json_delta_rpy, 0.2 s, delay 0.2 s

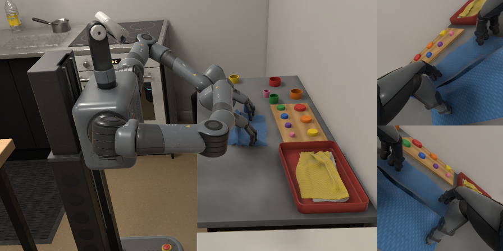R 492 144 16, 1 0 -100, 99 -13 1, 91, tips 17 -7 124, 28 98 125, 6 104 124, -17 94 121. L 514 322 17, 1 0 -100, -99 12 -1, 78, tips 16 -1 125, 28 -95 126, 6 -96 125, -17 -95 121. Base. Camera 353 -1098 829, -4 86 -51, 100 1 -7

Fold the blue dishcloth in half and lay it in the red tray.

{"right": {"position": {"x": 0.2, "y": -0.7, "z": 9.7}, "grip": 1.00, "ring": {"ring_x": -0.2, "ring_y": 3.6, "ring_z": 0.1}}, "left": {"position": {"x": -0.1, "y": -0.1, "z": 10.9}, "rotation": {"roll": 0.0, "pitch": 0.3, "yaw": 0.0}, "grip": 1.00, "thumb": {"thumb_x": 0.5, "thumb_y": 1.7, "thumb_z": -0.5}, "middle": {"middle_x": 0.0, "middle_y": -1.4, "middle_z": -0.1}}}
